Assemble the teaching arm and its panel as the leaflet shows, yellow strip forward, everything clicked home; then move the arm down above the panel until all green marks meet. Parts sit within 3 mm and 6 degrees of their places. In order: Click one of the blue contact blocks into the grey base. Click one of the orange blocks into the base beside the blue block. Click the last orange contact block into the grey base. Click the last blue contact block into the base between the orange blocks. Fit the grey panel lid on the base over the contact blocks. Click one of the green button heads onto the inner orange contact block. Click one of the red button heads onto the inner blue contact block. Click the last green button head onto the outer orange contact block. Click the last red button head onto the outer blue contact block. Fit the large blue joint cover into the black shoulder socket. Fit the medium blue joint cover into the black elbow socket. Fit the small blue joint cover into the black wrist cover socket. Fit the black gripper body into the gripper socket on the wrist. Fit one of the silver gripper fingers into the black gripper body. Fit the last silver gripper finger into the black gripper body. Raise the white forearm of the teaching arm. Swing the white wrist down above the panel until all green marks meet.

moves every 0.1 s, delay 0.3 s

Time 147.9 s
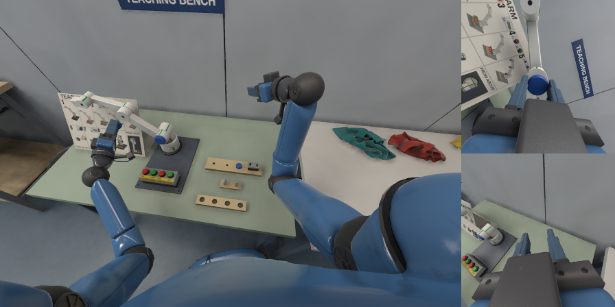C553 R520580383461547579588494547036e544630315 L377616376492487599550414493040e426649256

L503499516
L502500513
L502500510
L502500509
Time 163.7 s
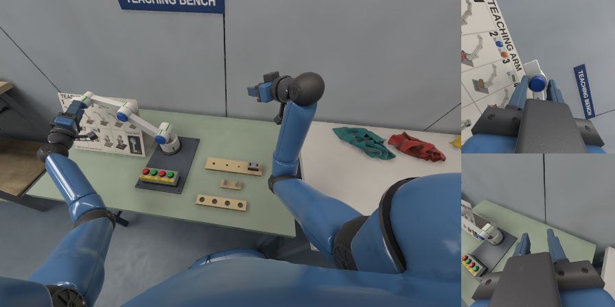C553 R520581383461547579588494547036e544630315 L339606390492487599549413493039e399629277

L511503488500503503500
L518505492499506506500
L527507493499509508500
L535508492500511510500
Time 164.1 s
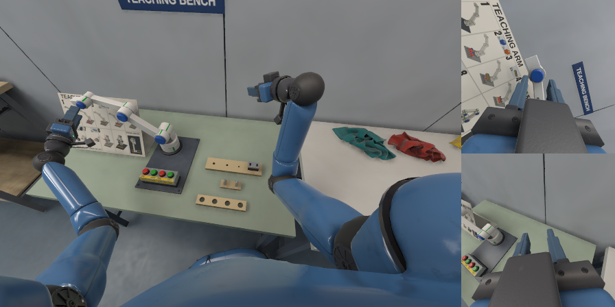C553 R520580383461547579588494547036e544630315 L343607383496488599552415492039e402634272

L542509492500513511500
L545511492499513512509
L546511493499513513500
L547511494499514512500
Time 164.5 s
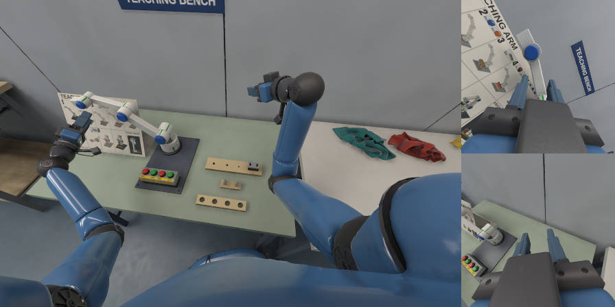C553 R520580383461547579588494547036e544630315 L359611380515489598563424483039e406638269

L548512494500514512500
L547513494500514512500
L548513495499514512500
L548512495500514512500
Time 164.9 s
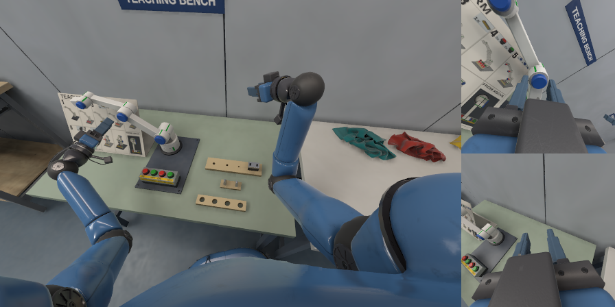C553 R520580383461547579588494547036e544630315 L380617377535495593571437470039e411641266

L548513495500514512500
L548512496500514512500
L548513496500513512500
L548513496500513512500
